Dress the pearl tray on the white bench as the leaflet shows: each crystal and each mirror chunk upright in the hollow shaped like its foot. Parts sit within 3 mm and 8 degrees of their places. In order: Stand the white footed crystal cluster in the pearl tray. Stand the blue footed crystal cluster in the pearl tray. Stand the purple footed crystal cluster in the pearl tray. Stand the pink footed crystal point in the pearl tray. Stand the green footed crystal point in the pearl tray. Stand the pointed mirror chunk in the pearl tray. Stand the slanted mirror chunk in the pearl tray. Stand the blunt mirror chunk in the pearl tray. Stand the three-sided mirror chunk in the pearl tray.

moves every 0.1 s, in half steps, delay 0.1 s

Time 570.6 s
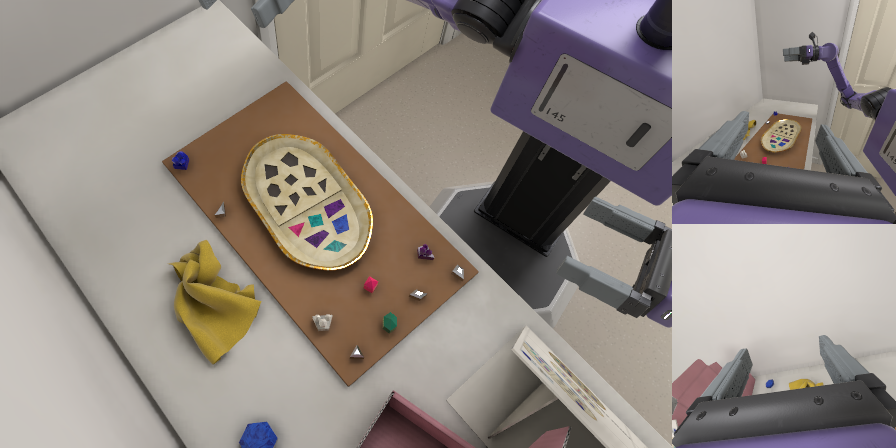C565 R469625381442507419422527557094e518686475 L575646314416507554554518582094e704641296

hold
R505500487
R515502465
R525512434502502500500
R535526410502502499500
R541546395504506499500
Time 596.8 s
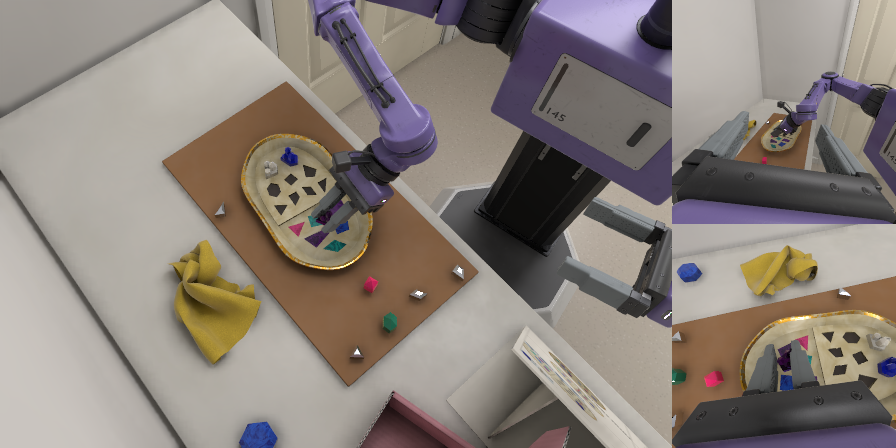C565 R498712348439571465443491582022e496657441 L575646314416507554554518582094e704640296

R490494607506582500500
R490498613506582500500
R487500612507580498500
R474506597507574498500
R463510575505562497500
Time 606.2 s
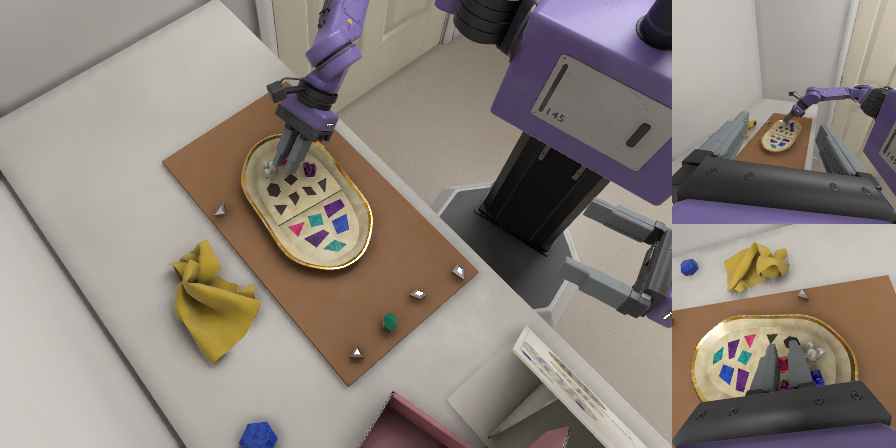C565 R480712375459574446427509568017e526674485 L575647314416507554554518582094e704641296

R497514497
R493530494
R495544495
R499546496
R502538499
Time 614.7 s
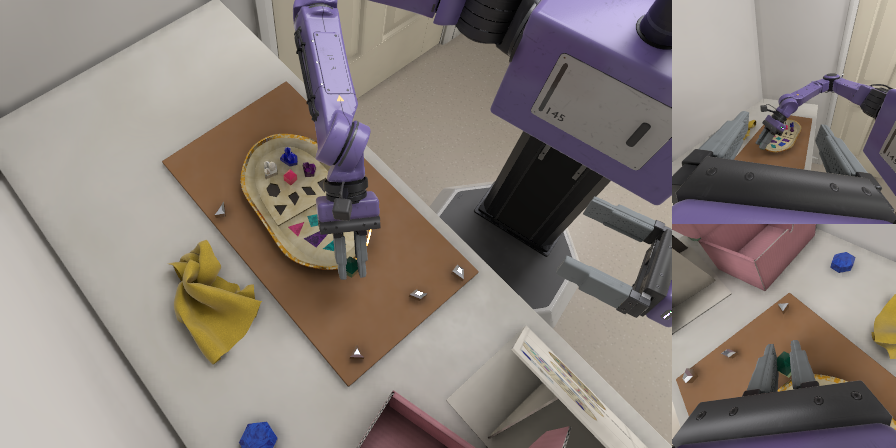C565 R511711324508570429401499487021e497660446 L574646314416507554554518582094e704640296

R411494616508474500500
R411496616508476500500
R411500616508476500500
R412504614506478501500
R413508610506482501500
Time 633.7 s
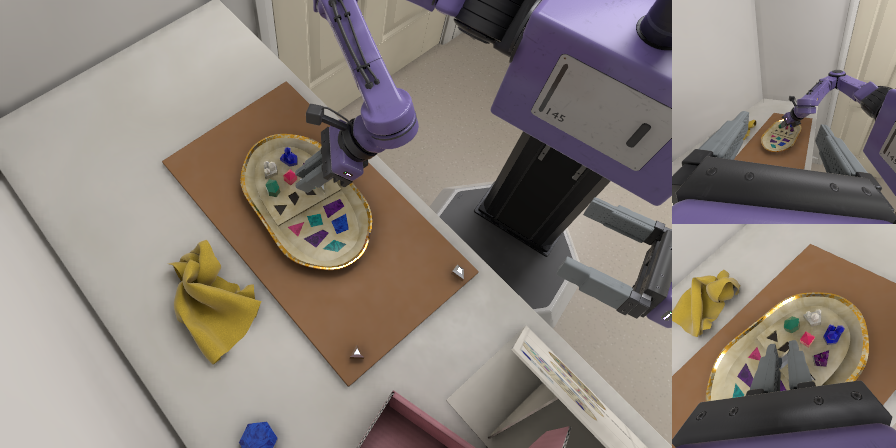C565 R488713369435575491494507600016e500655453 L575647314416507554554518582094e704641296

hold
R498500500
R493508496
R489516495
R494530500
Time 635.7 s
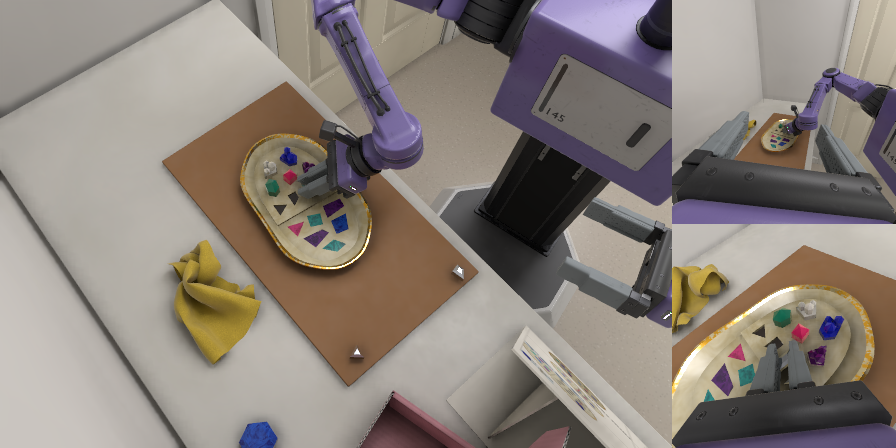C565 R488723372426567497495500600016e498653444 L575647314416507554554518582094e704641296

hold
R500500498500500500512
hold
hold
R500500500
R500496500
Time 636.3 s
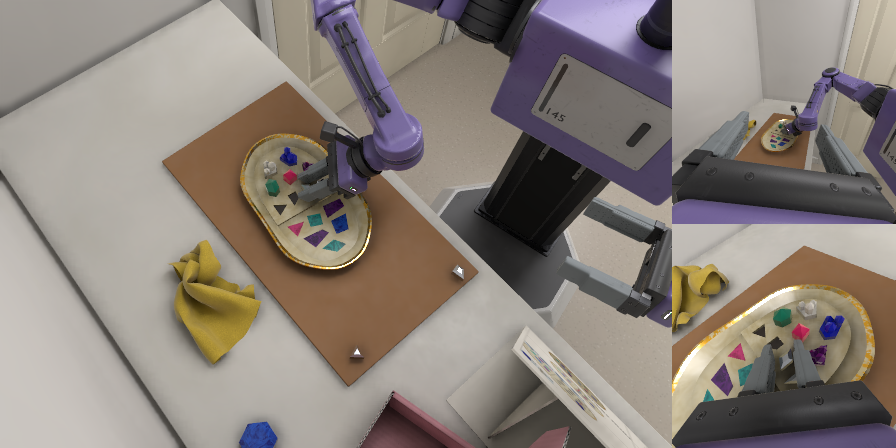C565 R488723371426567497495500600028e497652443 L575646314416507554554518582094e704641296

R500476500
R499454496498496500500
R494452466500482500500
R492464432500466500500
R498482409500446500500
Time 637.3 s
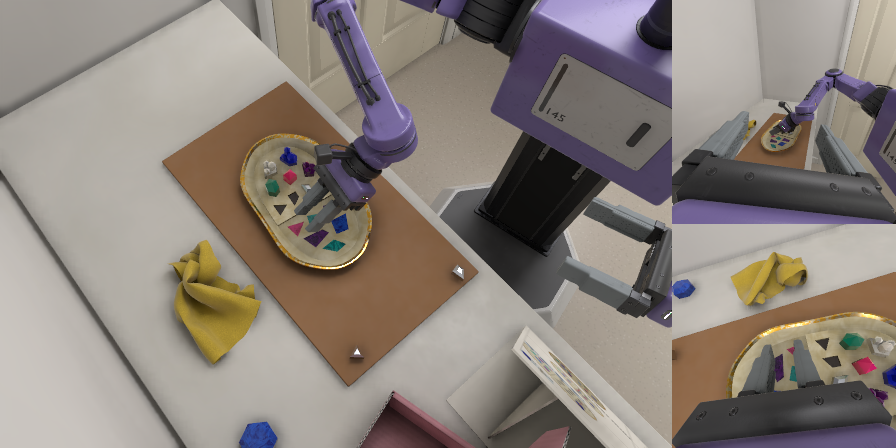C565 R491715349440568458442499582028e498653447 L575646314416507554554518582094e704641296

R558498450499418498500
R567496461499418498500
R578494470498418500500
R588494477498420500500
R599494483498420500500
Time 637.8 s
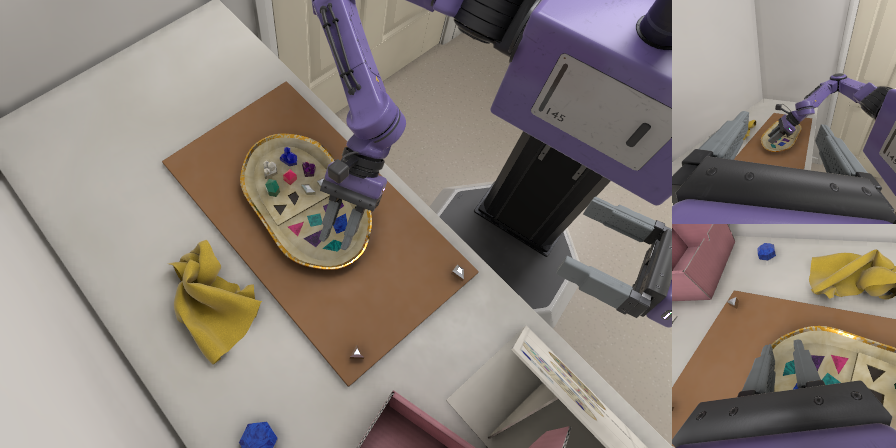C565 R505714339474568432406499535028e501660457 L575646314416507554554518582094e704641296

R608494488499420498500
R617492494499420498500
R622492497500418498500
R629494503500418498500
R629496505500418498500
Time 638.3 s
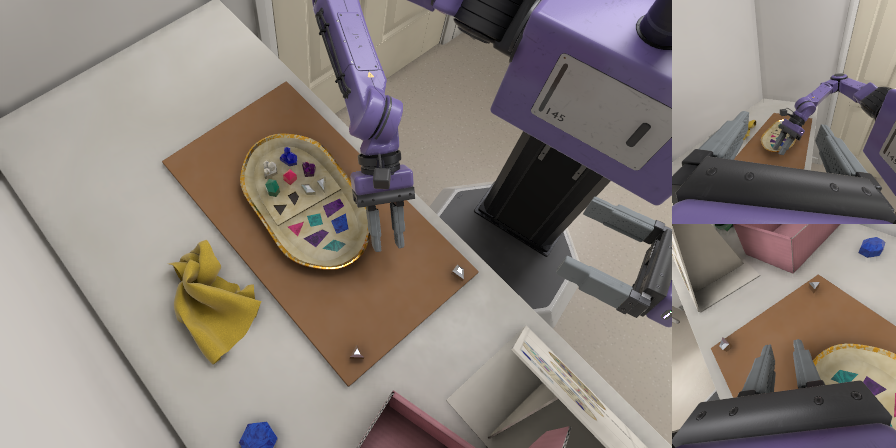C565 R529713338517569429403500476028e502660458 L575646314416507554554518582094e704641296

R621502493500420498500
R609508478500422500500
R597512464500434498500
R585514464499450498500
R558510475499470498500
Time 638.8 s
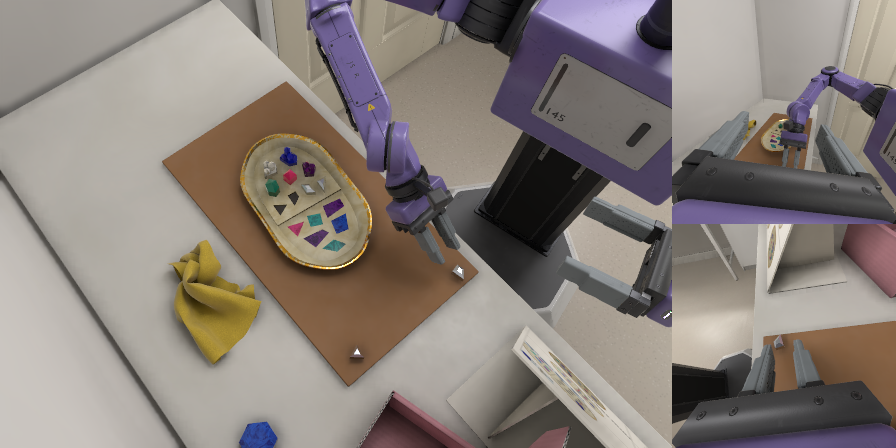C565 R553714334552569449430500428028e497650439 L575647314416507554554518582094e704640296

R530506489
hold
hold
hold
R507520496
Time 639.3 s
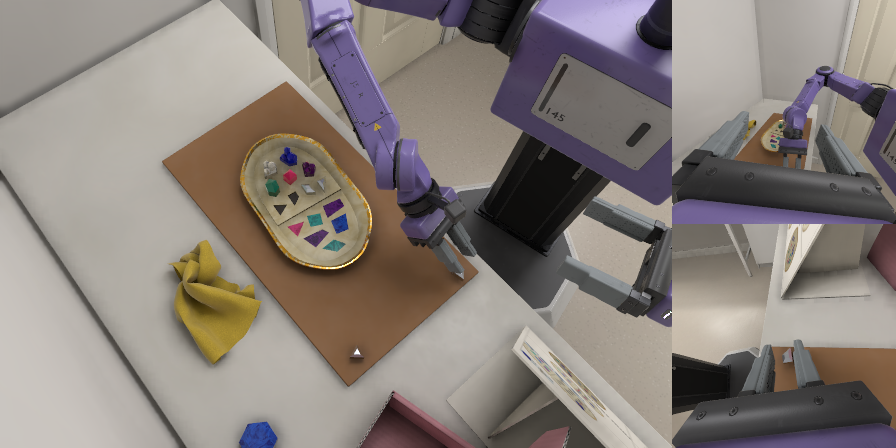C565 R558715332557568454437500422028e496650430 L575646314416507554554518582094e704640296

R512538493500498500500
R512550493
R505548495
R502532499
R500516500
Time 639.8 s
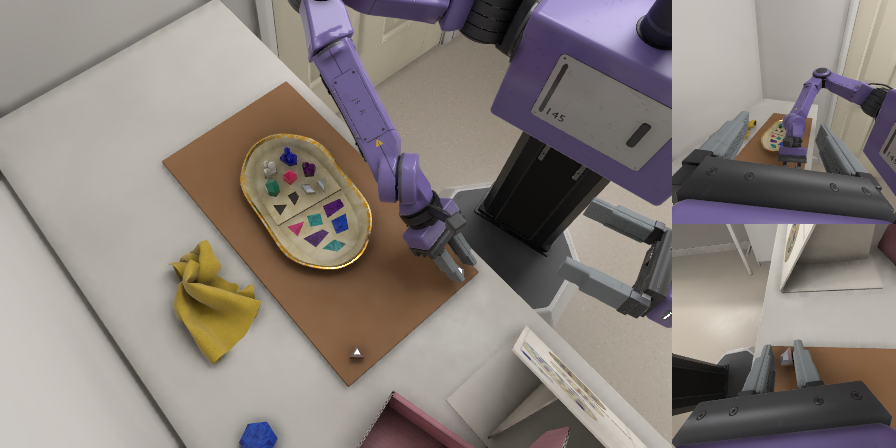C565 R560723330557568455438500422028e496652425 L575647314416507554554518582094e704641296

hold
hold
hold
R500500500500500500491
hold
R500500500500500500492
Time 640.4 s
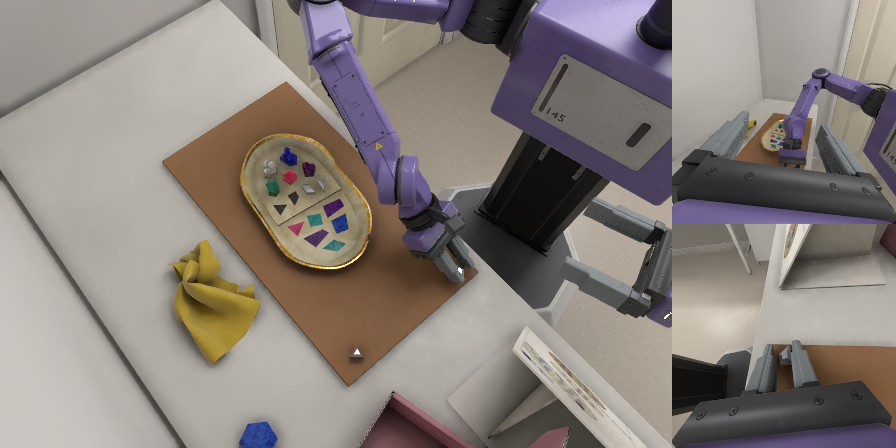C565 R560724330557568454438500422019e495653424 L575646314416507554554518582094e704641296

R500498500500500500492
R500498500500500500493
hold
R500500500500500500493
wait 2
R493478504500502500500
R481456510502504500500
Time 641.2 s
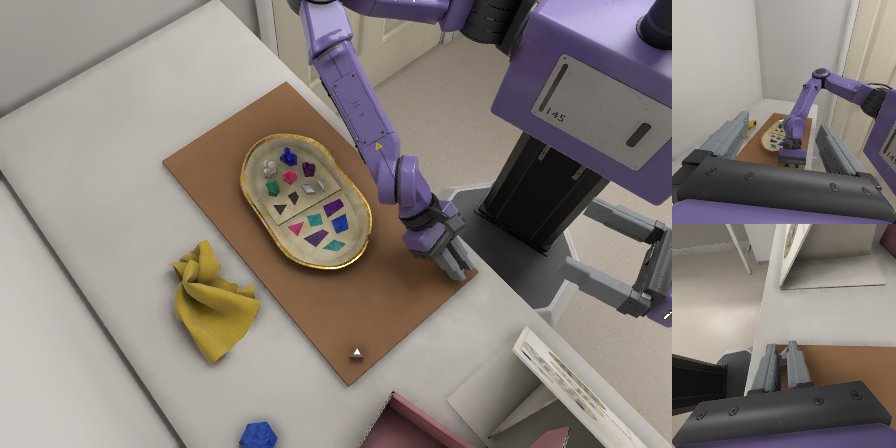C565 R560724330557568455438500422015e495653424 L575646314416507554554518582094e704641296

R451444525504508501500
R420446542506512501500
R392456553506514501500
R376466560508516502500
R371476565510518502500
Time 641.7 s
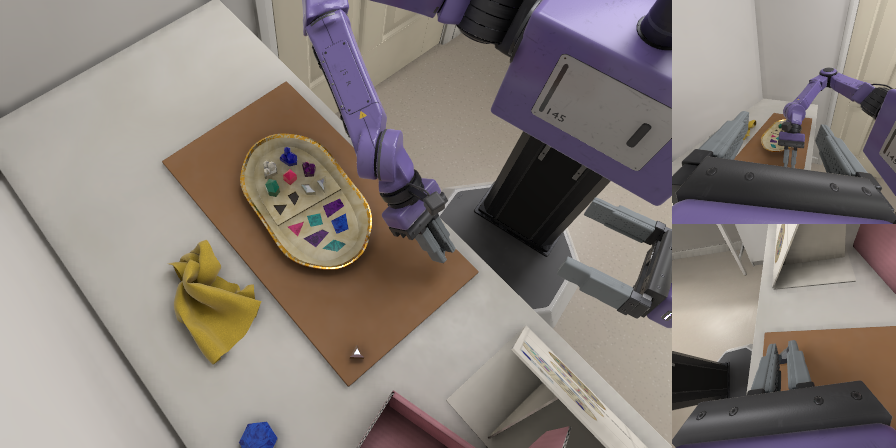C565 R550715335554570453433501425015e497653440 L575647314416507554554518582094e704641296

R368482566510518502500
R368488566510518502500
R366492566510516502500
R366498566510516502500
R366502566508516502500
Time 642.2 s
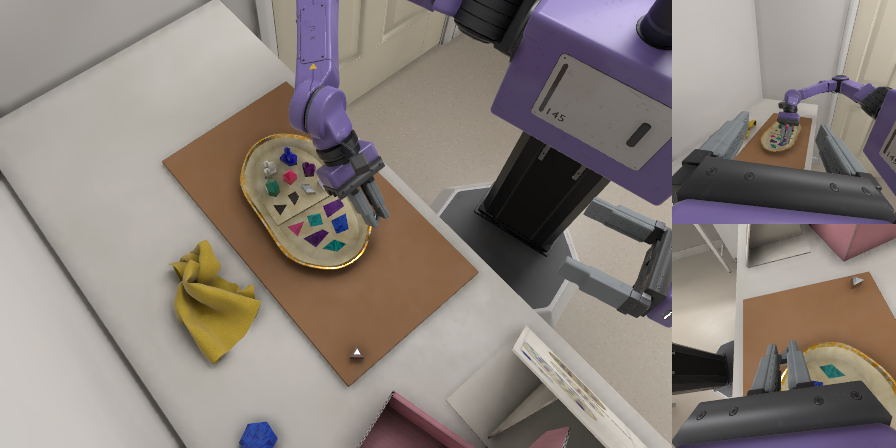C565 R522710349546573450424503435015e503663461 L575646314416507554554518582094e704641296

R368506566508514502500
R375508564506512501500
R391510555506510501500
R410512546
R443510529
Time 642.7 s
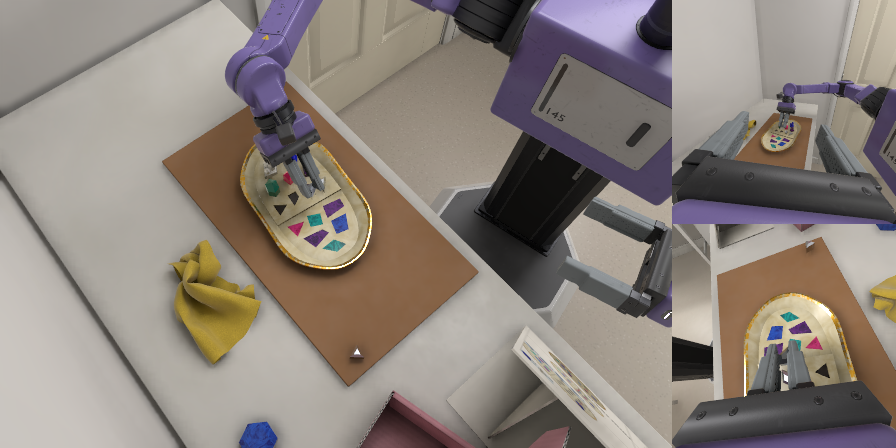C565 R492711364540576448417506444015e507669467 L575646314416507554554518582094e704641296

hold
hold
hold
hold
R500518498
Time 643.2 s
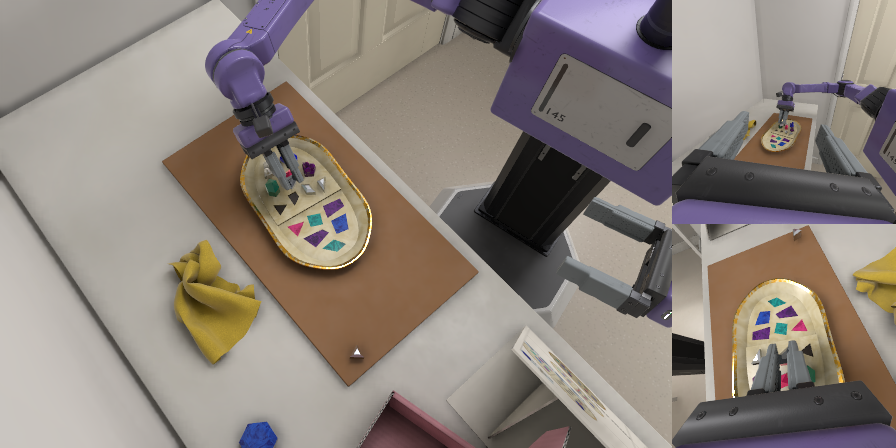C565 R485712368539577449417506445015e507669467 L575646314416507554554518582094e704641296

R503536495
R503548495
R503546497
R500536500
R500524500
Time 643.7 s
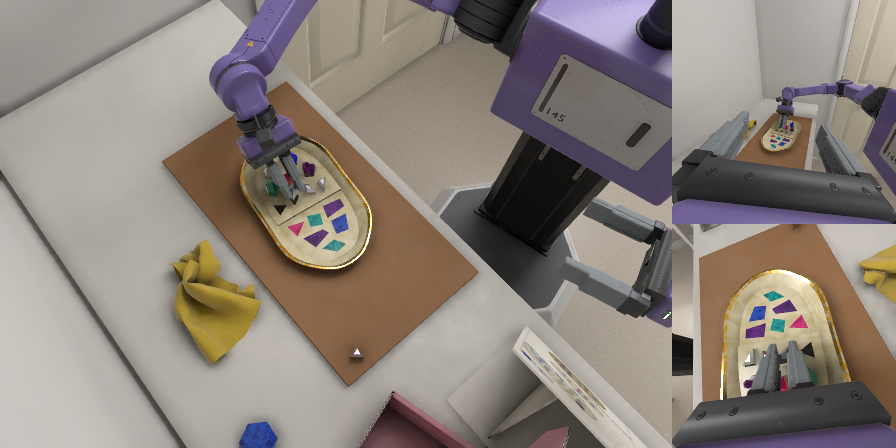C565 R485720367539577449417506445015e507668466 L575647314416507554554518582094e704641296

R501512496
R500506490
R502502492494500500500
R500502498486500499500
R499502504478500499500
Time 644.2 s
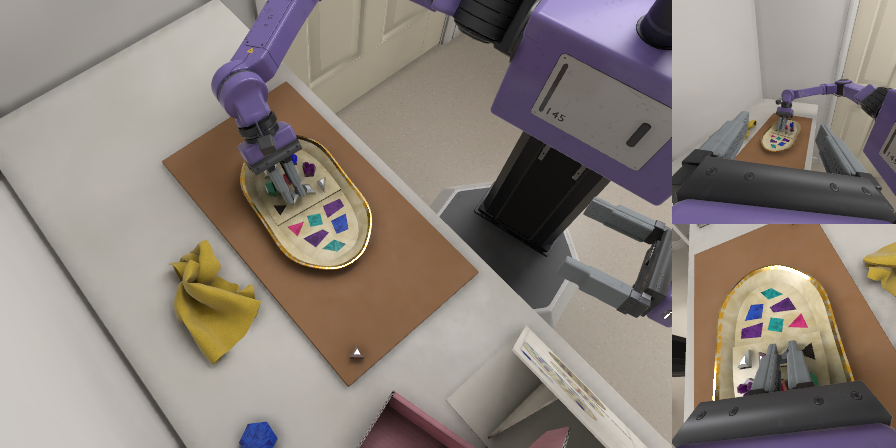C565 R485722366539576448417505445015e506668465 L575646314416507554554518582094e704640296

R499504506478500499500
R499504504484500498500
R500504502
hold
hold
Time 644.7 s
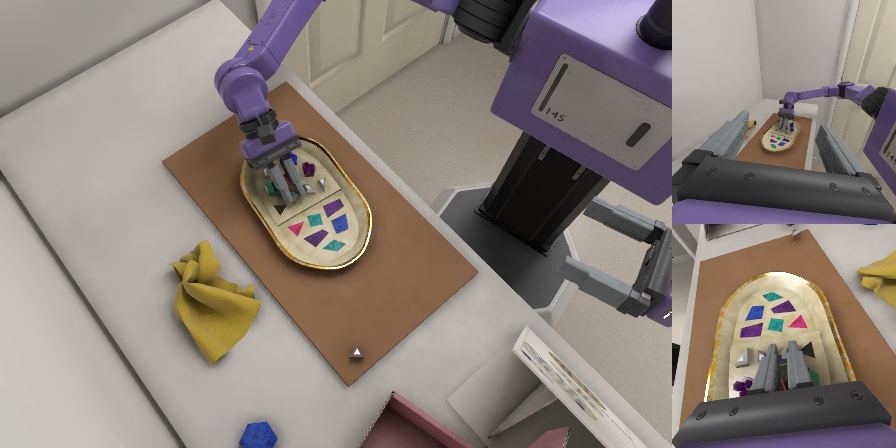C565 R485723366540568439417500445015e509671469 L575646314416507554554518582094e704641296

hold
R500500502500500500510
R500500500500500500505
hold
hold
hold
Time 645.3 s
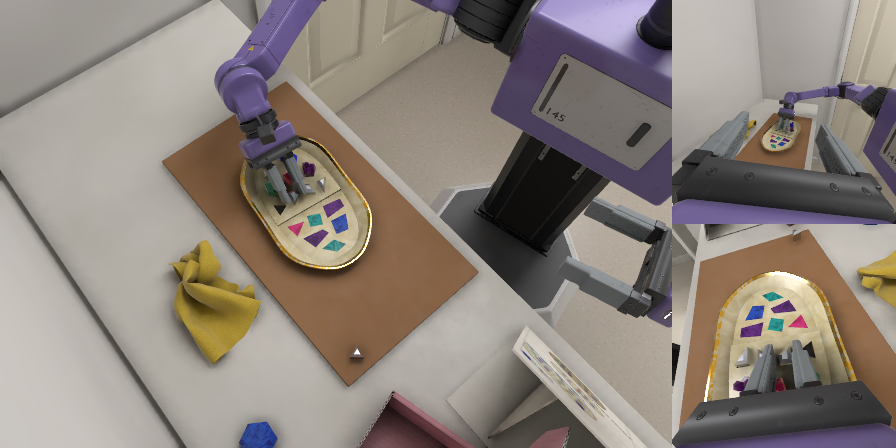C565 R485723367540568439417500445025e509672469 L575646314416507554554518582094e704641296

hold
hold
hold
R500496500
R503480495502504500500
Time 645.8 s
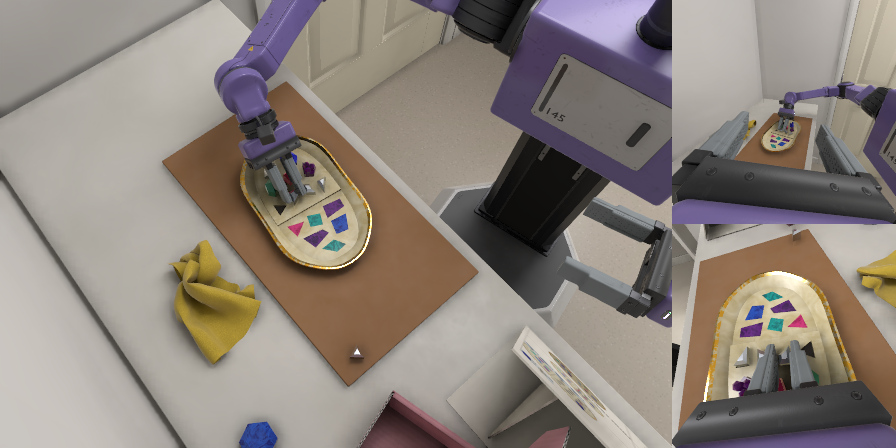C565 R485723367540568439417500445020e509672469 L575646314416507554554518582094e704641296

R509464482502510500500
R522456452503526503500
R533458424505544503500
R543466401509558504500
R548474388509564504500
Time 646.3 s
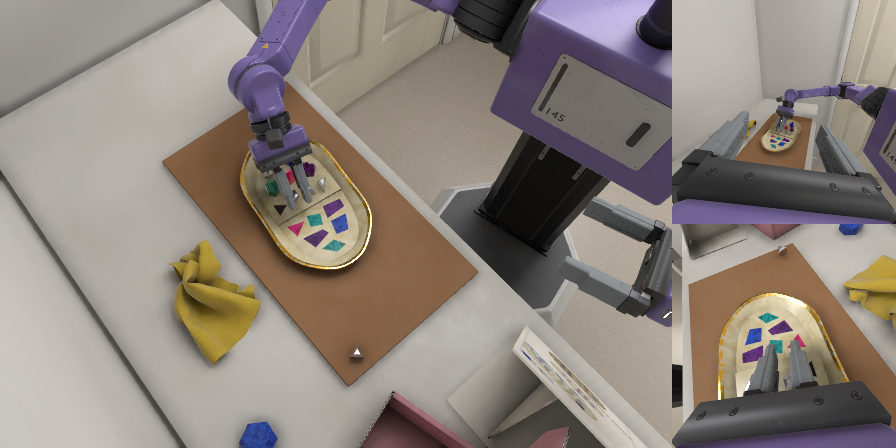C565 R489716358528571435408500460020e509672469 L575646314416507554554518582094e704640296

R551482385508566502500
R554488384506564501500
R555494386506564500500e451410381
R558496384506562500500e459404352
R558498383506562500500e473412326
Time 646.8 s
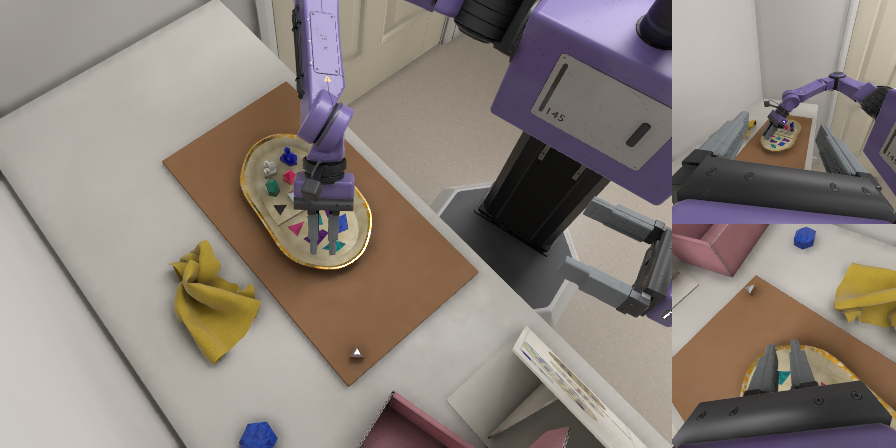C565 R498713336498576435400500503020e500658454 L574646314416507554554518582094e704640296

R560502383506558500500e491426312
R560504385504554499500
R558508391504548499500
R552512406502536499500
R544512422502524499500
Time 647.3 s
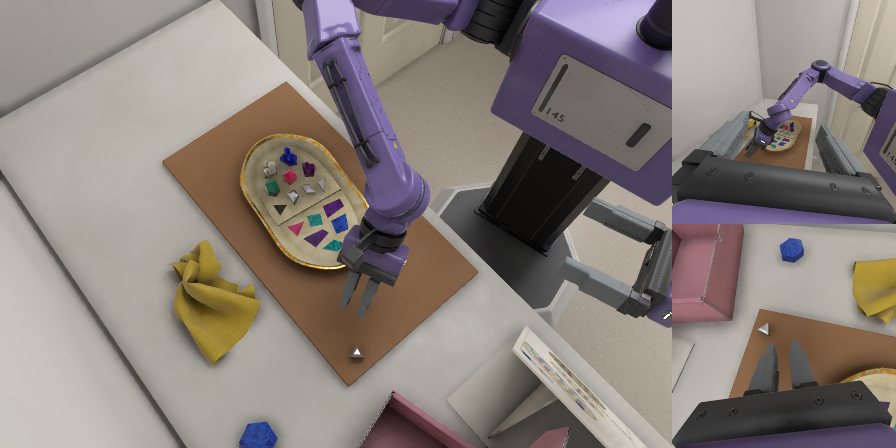C565 R512714309472580446411500546020e499642416 L575646314416507554554518582094e704640296

R529510450
R515504475500506500500
hold
hold
hold
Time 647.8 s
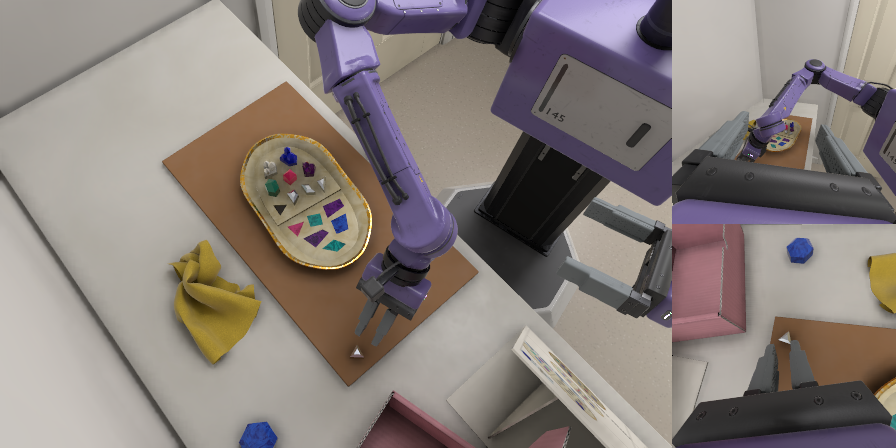C565 R517716300468580449415500553020e503641400 L575646314416507554554518582094e704641296

R490506483500498500515
R479512468
R475526459
R476538463
R483544475500498502500
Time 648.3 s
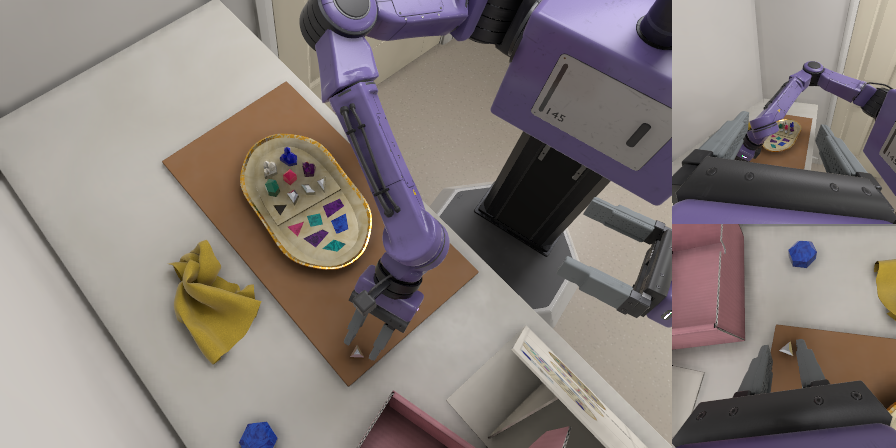C565 R514718295469580449415500553035e504643397 L575646314416507554554518582094e704641296

R491540487
R497526495
hold
hold
hold
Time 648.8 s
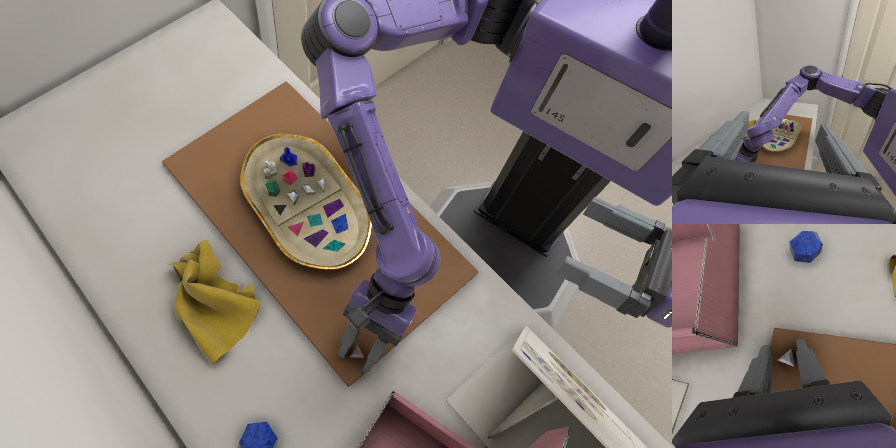C565 R512725293468580449415499552035e504648394 L575646314416507554554518582094e704641296

R500500502500500500491
hold
R500500500500500500492
R502500500500500500491
hold
R500500500500500500492
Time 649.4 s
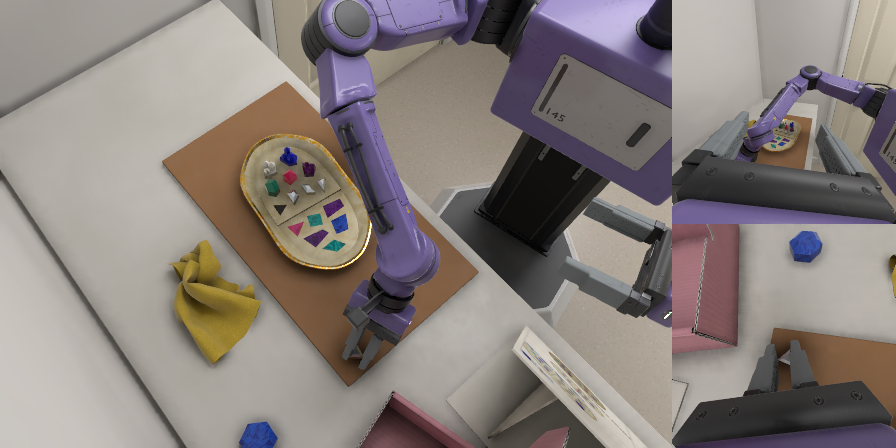C565 R512725293468580449415499552020e504648394 L575646314416507554554518582094e704641296

R500500500
R500500500500500500492
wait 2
R496478507500504498500
R491456520500510498500
R476440554501526496500
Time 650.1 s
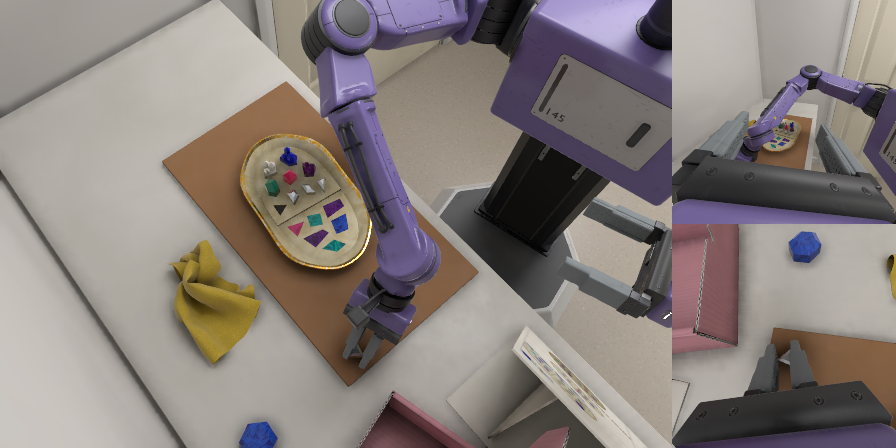C565 R512723293468580449415500553020e504647394 L575647314416507554554518582094e704641296

R461442589501542494500
R447454621504556493500
R441466636504564491500
R440476644504566491500
R440484644502566490500
